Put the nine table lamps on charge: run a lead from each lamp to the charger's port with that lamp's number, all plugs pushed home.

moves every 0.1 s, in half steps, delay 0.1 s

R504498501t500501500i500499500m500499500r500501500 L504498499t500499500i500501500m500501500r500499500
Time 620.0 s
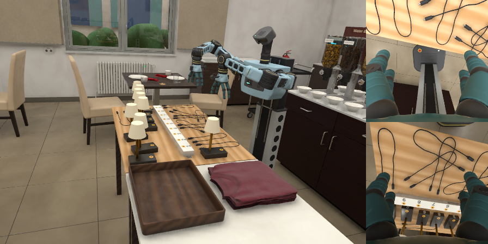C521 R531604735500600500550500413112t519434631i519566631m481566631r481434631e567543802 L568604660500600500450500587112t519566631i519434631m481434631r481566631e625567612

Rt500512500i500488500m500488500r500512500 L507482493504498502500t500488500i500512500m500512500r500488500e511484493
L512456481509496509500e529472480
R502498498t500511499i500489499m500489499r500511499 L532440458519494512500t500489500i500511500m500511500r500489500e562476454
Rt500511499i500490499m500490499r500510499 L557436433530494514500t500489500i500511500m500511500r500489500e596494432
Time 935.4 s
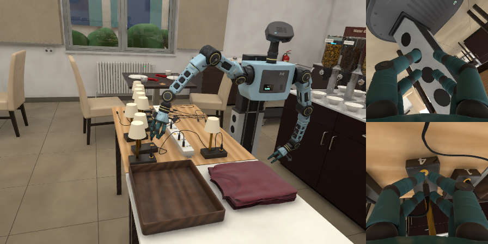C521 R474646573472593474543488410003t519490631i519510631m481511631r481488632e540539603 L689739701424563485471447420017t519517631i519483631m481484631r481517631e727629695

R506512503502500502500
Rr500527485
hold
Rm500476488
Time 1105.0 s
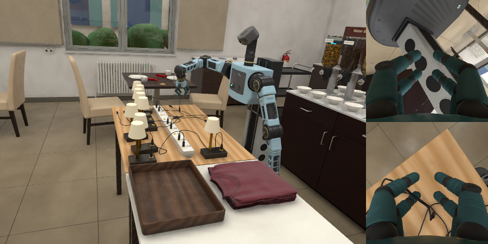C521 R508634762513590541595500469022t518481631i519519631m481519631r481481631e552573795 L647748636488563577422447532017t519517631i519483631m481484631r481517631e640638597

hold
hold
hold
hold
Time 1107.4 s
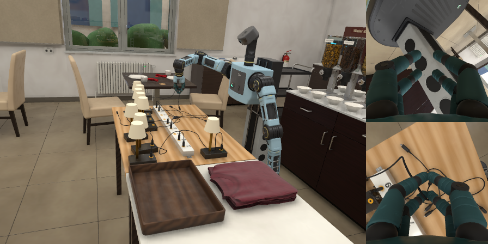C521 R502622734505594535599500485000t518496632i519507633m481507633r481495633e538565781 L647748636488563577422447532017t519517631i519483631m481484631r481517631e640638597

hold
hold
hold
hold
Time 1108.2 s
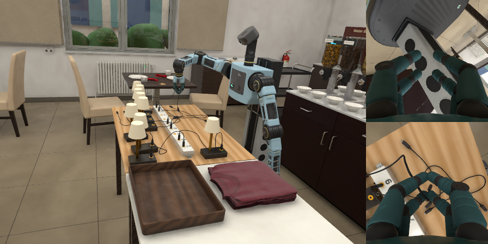C521 R501622733505594534599500486000t518496632i519507633m481507633r481495633e537564780 L647748636488563577422447532017t519517631i519483631m481484631r481517631e640638597

hold
hold
hold
hold
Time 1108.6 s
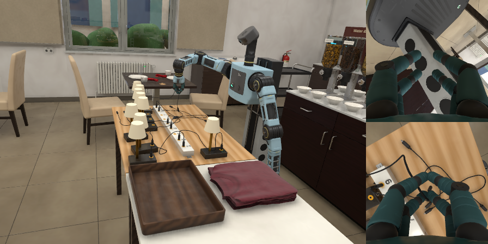C521 R501622733505594534599500486000t518496632i519507633m481507633r481495633e537564780 L647748636488563577422447532017t519517631i519483631m481484631r481517631e640638597

hold
hold
hold
R502494496
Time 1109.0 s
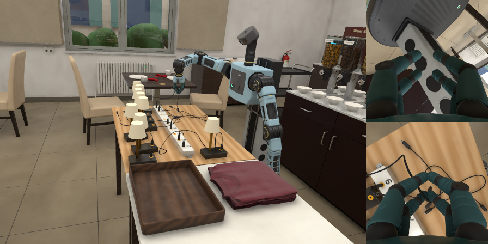C521 R501622733505594534599500486000t518496632i519507633m481507633r481495633e537564780 L647748636488563577422447532017t519517631i519483631m481484631r481517631e640638597

R501486494
R500480488
R498476484
R497478479
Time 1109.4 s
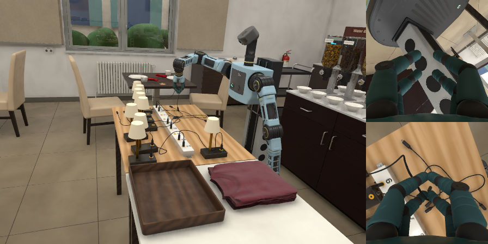C521 R501620732505594534599500486000t518496632i519507633m481507633r481495633e537563779 L647748636488563577422447532017t519517631i519483631m481484631r481517631e640638597

R497482477
R497488475
R497492473
R497498473
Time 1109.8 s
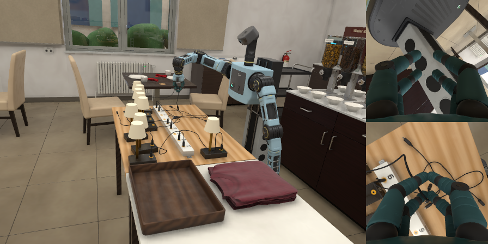C521 R500617728505594534599500486000t518496632i519507633m481507633r481495633e535562775 L647748636488563577422447532017t519517631i519483631m481484631r481517631e640638597

R497500475e489492478
Re492492483
hold
hold
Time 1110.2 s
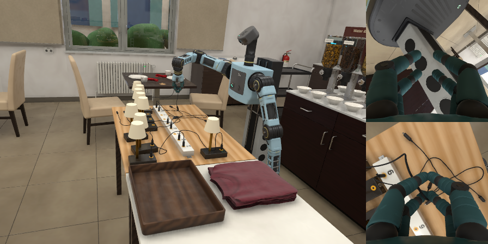C521 R499617724505594534599500486000t518496632i519507633m481507633r481495633e533561773 L647748636488563577422447532017t519517631i519483631m481484631r481517631e640638597

hold
hold
hold
hold
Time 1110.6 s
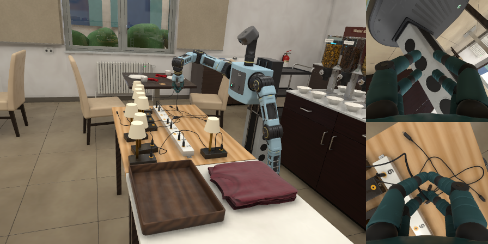C521 R499617724505594534599500486000t518496632i519507633m481507633r481495633e533561773 L647748636488563577422447532017t519517631i519483631m481484631r481517631e640638597

hold
hold
hold
hold
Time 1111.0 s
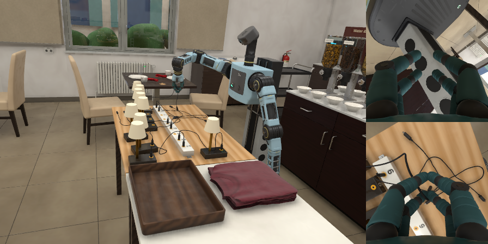C521 R499617724505594534599500486000t518496632i519507633m481507633r481495633e533561773 L647748636488563577422447532017t519517631i519483631m481484631r481517631e640638597

hold
hold
R502508502
R502520502
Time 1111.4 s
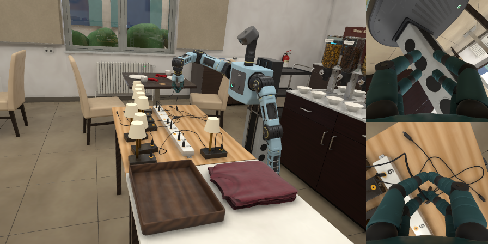C521 R499617724505594534599500486000t518496632i519507633m481507633r481495633e533561773 L647748636488563577422447532017t519517631i519483631m481484631r481517631e640638597

R503528506
R502532512500498500500
R505528523500496500500
R506526533500492500500
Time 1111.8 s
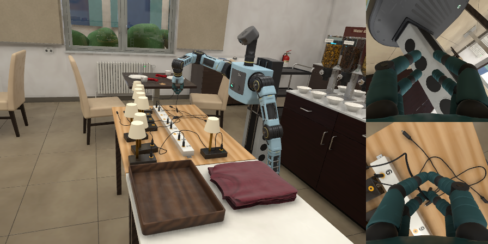C521 R499621725505594534599500486000t518496632i519507633m481507633r481495633e533563773 L647748636488563577422447532017t519517631i519483631m481484631r481517631e640638597

R509522541500488500500
R510522550500488500500
R510524550500490500500
R510530550
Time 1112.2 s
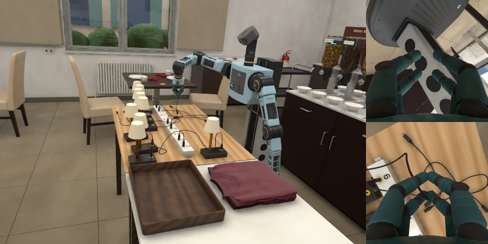C521 R500625732503594534600500492000t518496632i519507633m481507633r481495633e537566780 L647748636488563577422447532017t519517631i519483631m481484631r481517631e640638597

R508536545
R508542543500500500500
R509546541500502500500
R511548540
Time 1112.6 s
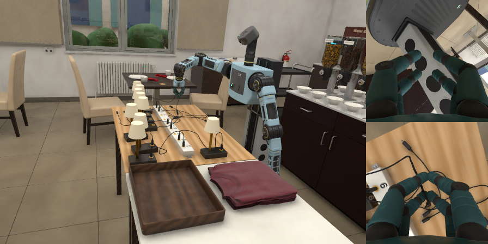C521 R501631739502594534600500493000t518496632i519507633m481507633r481495633e541569785 L647748636488563577422447532017t519517631i519483631m481484631r481517631e640638597

R509548538
R510550536e518512520
R508550533
R506550531
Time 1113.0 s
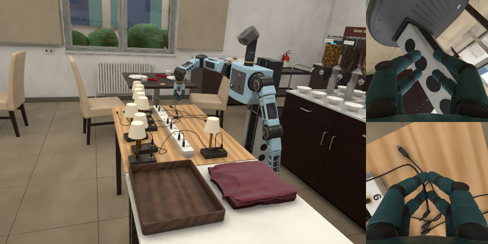C521 R503639745503594534600500493000t518496632i519507633m481507633r481495633e543571788 L647748636488563577422447532017t519517631i519483631m481484631r481517631e640638598

R507550527
R507550523
R506550519
R504548515
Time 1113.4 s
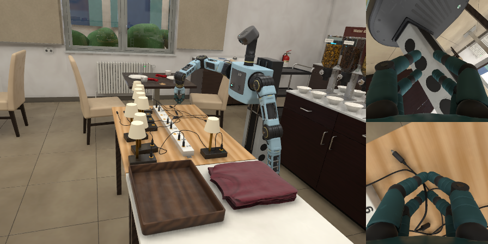C521 R503648749503594534600500493000t518496632i519507633m481507633r481495633e545574790 L647748636488563577422447532017t519517631i519483631m481484631r481517631e640638598

R504544513
R505540511
R505536511
R505532509i500492497
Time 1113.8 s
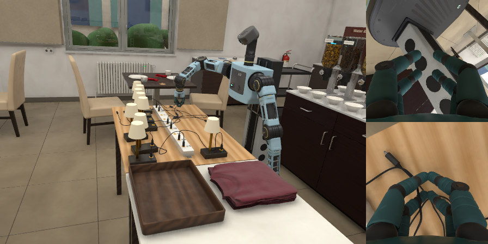C521 R504655751503594534600500493000t518496632i519507633m481507633r481495633e545576790 L647748636488563577422447532017t519517631i519483631m481484631r481517631e640638598

R507522505t500498499i500500498m500500498r500500498
R512512502t500483500i500515499m500515499r500484499
R516504500t500474499i500524498m500525498r500474498
R518500498t500476499i500523499m500524499r500475499
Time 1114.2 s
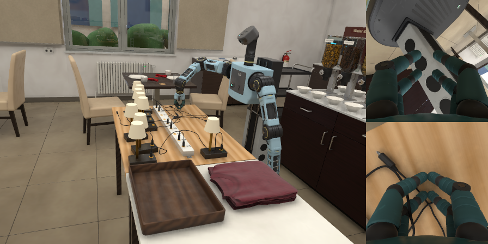C521 R505658752503594534600500493011t518486632i519514632m481513632r481488632e545577790 L647748636488563577422447532017t519517631i519483631m481484631r481517631e640638598

R518498498
R518498498
R514498500
R512500500
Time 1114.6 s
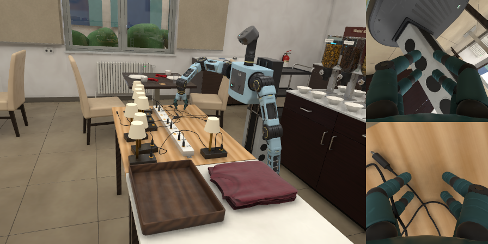C521 R507658752502594534600500493049t518467631i519532631m481533631r481467632e546577791 L647748636488563577422447532017t519517631i519483631m481484631r481517631e640638598

R506500501
R500498500
R494494501
R488490500
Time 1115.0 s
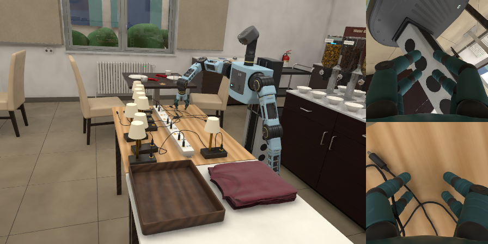C521 R508658752503594534600500493050t518467631i519533631m481533631r481467631e546577791 L647748636488563577422447532017t519517631i519483631m481484631r481517631e640638598

R484478502
R480466501
R482452502
R486444500
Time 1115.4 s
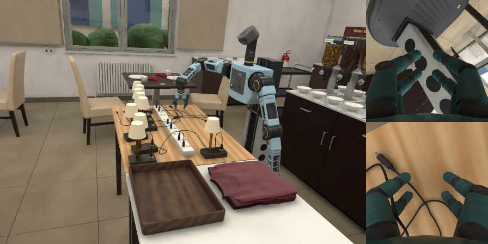C521 R506656752503594534600500493050t518467631i519533631m481533631r481467631e546576791 L647748636488563577422447532017t519517631i519483631m481484631r481517631e640638598

R492456501
R496474499
hold
hold
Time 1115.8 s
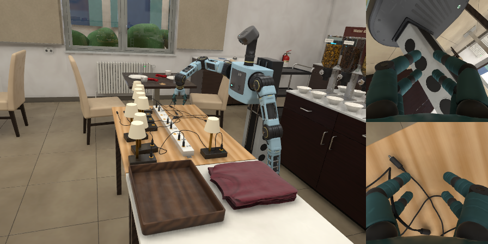C521 R504649752503594534600500493050t518467631i519533631m481533631r481467631e547575791 L647748636488563577422447532017t519517631i519483631m481484631r481517631e640638598

hold
R502498500
Rt500494500i500506500m500506500r500494500
R504500499500504500500t500482500i500518500m500517500r500482500
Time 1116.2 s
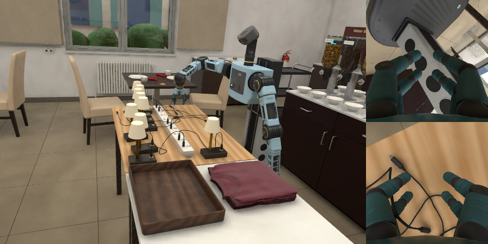C521 R503648752503594534600500493050t518467631i519533631m481533631r481467631e547575791 L647748636488563577422447532017t519517631i519483631m481484631r481517631e640638598

R506502497500510500500t500471500i500529500m500528500r500472500e497494496
R509504495500514500500t500476500i500527499m500527499r500473499
R509504495500516500500t500484499i500518499r500482499
R509504493500516500500m500509499
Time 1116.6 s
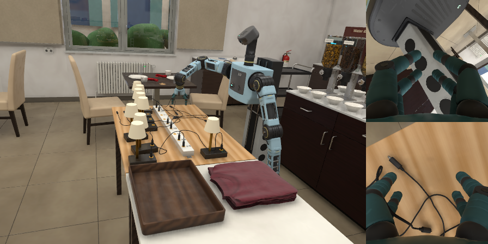C521 R504649752504594534599500488106t518438632i519561631m481560632r481439632e546574791 L647748636488563576422447532017t519517631i519483631m481484631r481517631e640638598

R509504493500516500500
R509504493500516500500
R509504493500516500500
R509502491500516500500
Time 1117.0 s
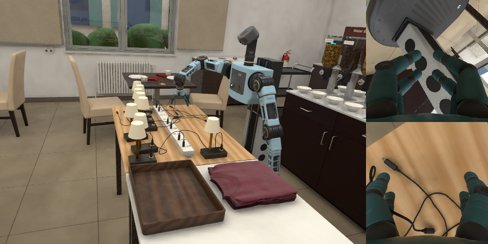C521 R505650750507594533598500479112t518434631i519566631m481566631r481434631e545574790 L647748636488563577422447532017t519517631i519483631m481484631r481517631e640638598

R509502491500516500500
R509502491500516500500
R509504491500516500500
R509504491500516500500
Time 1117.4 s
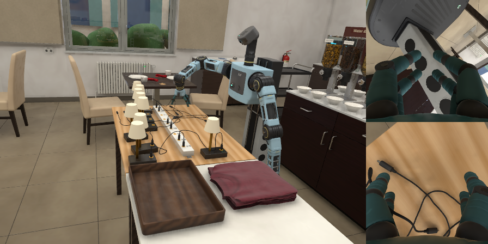C521 R507650749510594533596500470112t518434631i519566631m481566631r481434631e544575789 L647748636488563577422447532017t519517631i519483631m481484631r481517631e640638598

R507502491500516500500
R507502491500516500500
R507502491500516502500
R507502491500516502500
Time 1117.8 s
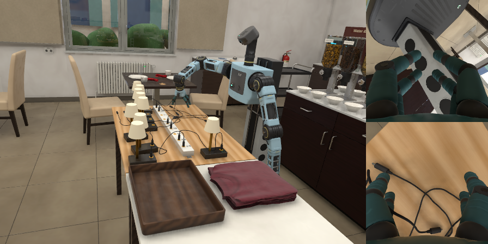C521 R508651748513594532593500463112t518434631i519566631m481566631r481434631e543575788 L647748636488563577422447532017t519517631i519483631m481484631r481517631e640638598

R507500489500516500500
R506500489500516500500
R506500489500516500500
R506500489500516500500
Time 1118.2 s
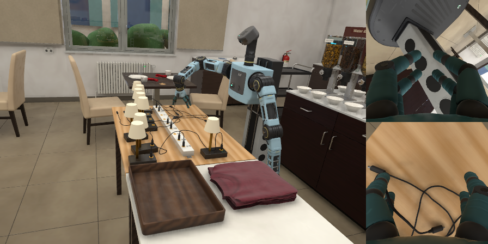C521 R508651746516594530589500454112t518434631i519566631m481566631r481434631e542575787 L647748636488563577422447532017t519517631i519483631m481484631r481517631e640638598

R506500489500516500500
hold
hold
hold
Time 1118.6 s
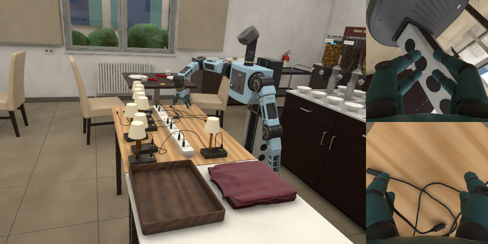C521 R509651744518594529585500447112t518434631i519566631m481566631r481434631e542575787 L647748636488563577422447532017t519517631i519483631m481484631r481517631e640638598

hold
R494500499494500503500
R488500498487500508500
R480498497482500512500
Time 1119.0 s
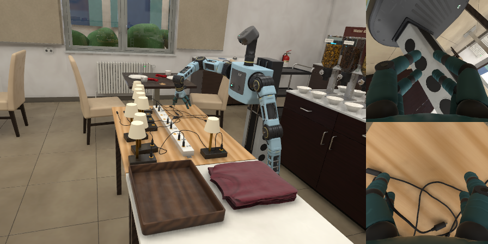C521 R508652744517595527585500447112t518434631i519566631m481566631r481434631e542575787 L647748636488563577422447532017t519517631i519483631m481484631r481517631e640638598

R478498497478500513500
R480494497478500513500
R484492498480500514500
R490488499484500512500
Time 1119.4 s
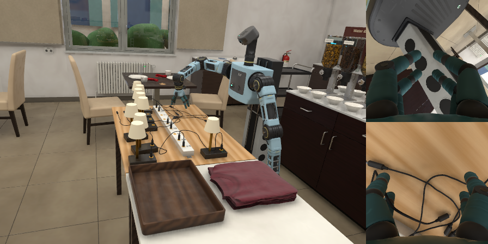C521 R504651743510598516585500447112t518434631i519566631m481566631r481434631e546576791 L647748636488563577422447532017t519517631i519483631m481484631r481517631e640638598

R496482499489500509500
R500470500
R500458500
R500448500
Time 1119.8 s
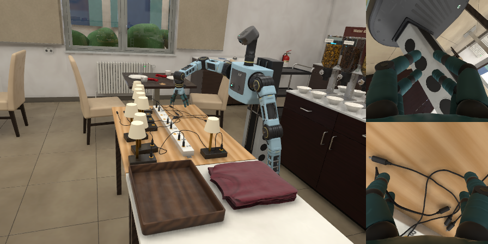C521 R504647743507599511585500447112t518434631i519566631m481566631r481434631e549575793 L647748636488563577422447532017t519517631i519483631m481484631r481517631e640638598

R500444500
R500458500
R500474498
hold
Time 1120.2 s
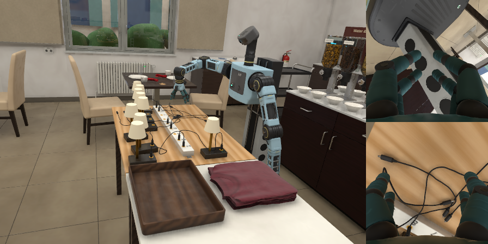C521 R503640743506599511585500447112t518434631i519566631m481566631r481434631e550574794 L647748636488563577422447532017t519517631i519483631m481484631r481517631e640638598

hold
R502498500
hold
R504502501498502500500t500506500i500494500m500494500r500506500
R509516493496508501500t500512500i500487500m500488500r500512500e502496500
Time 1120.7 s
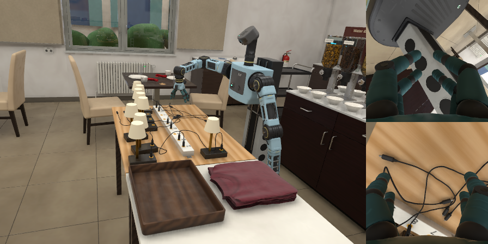C521 R503640743507599511585500447112t518434631i519566631m481566631r481434631e550574794 L647748636488563577422447532017t519517631i519483631m481484631r481517631e640638598

R514530486496518503500t500512500i500488500m500488500r500511500
R517542474498530502500t500511500i500489500m500489500r500511500
R516546468502540498500t500512500i500489500m500489500r500511500
R513542463507546495500t500512500i500488500m500489500r500511500
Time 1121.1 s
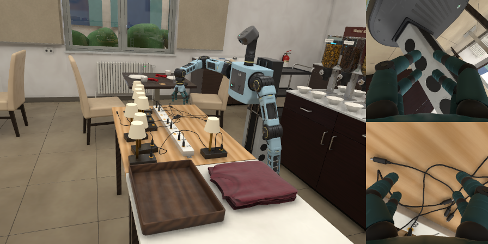C521 R505645740507599509577500436083t518451631i519550631m481551631r481449632e548574793 L647748636488563577422447532017t519517631i519483631m481484631r481517631e640638598

R509536461509548491500t500511500i500489500m500489500r500510500
R507528459510548487500t500512500i500489500m500489500r500510500
R506522456510548483500t500512500i500488500m500489500r500510500
R503518458511548481500t500512500i500488500m500489500r500511500
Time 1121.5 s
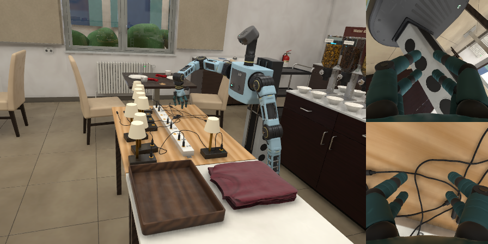C521 R506650734515598511560500420058t518464631i519539631m481539631r481460632e543575788 L647748636488563577422447532017t519517631i519483631m481484631r481517631e640638598

R501516458511546481500t500512500i500488500m500488500r500511500
R501516458511546479500t500505500i500488500m500488500r500512500
R499516458509546479500t500505500i500494500m500493500r500512500e465506445
R499514460509546479500i500494500m500494500r500507500
